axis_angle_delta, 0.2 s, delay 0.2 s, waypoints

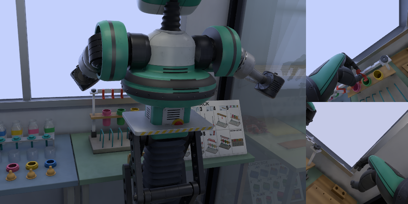R 510 -335 356, 40 7 -91, 90 16 41, 38, tips 15 20 124, 24 73 126, 7 73 125, -9 40 66, -21 39 60. L 558 -25 333, 2 -2 -100, -100 0 -2, 4, tips 15 -34 124, 16 -59 126, 7 -45 64, -10 -42 57, -22 -41 52. Base. Camera -945 391 724, 89 -33 -31, -32 -94 6

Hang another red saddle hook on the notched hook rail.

right position: 0.0 0.0 0.0; rotation: 0.17 0.76 -0.62 0.2; gripper: 3.9; thumb: 0.0 0.0 0.0; middle: 0.0 0.1 0.0; ring: 0.0 0.0 0.0; little: -0.1 0.0 -0.1
left position: 0.8 0.1 -1.0; rotation: -0.21 -0.97 0.07 0.3; gripper: 0.0; thumb: 0.0 -0.7 -0.2; index: 0.1 0.9 -0.3; middle: 0.0 0.0 0.0; ring: 0.0 0.0 0.0; little: 0.1 0.0 0.0
base: 0.0 0.0 0.0
